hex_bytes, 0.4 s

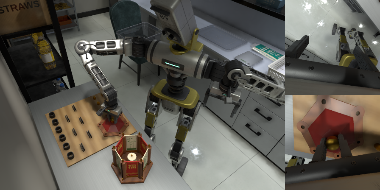R -148 951 780, 0 100 0, -89 0 45, 29. L 349 656 612, 0 100 0, -88 0 48, 110. Base. Camera 1010, 2 69 72, 100 -3 0

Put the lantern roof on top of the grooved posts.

8337BD486800800800D3F800800800800800800000800800800
